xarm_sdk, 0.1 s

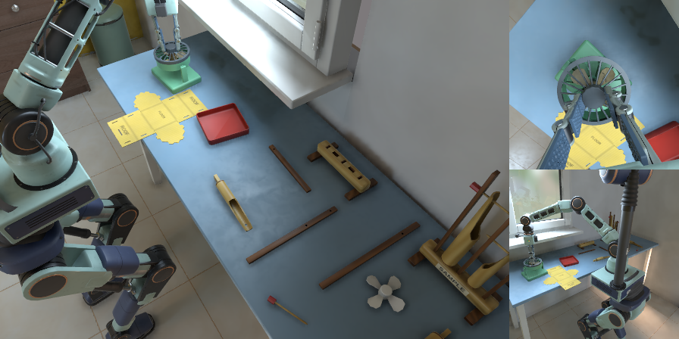R 558 307 866, 1 0 -100, 84 -54 1, 35. Base. Camera 57 -796 1632, 39 49 -78, 78 -62 0
arm.set_servo_cartesian([557.8, 307.5, 866.2, 179.6, -0.1, 57.6])
arm.set_gripper_position(217)
base.move(0.0, 0.0, 0.0)

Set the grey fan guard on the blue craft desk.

arm.set_servo_cartesian([558.8, 308.9, 868.1, 179.6, -0.5, 57.4])
arm.set_gripper_position(169)
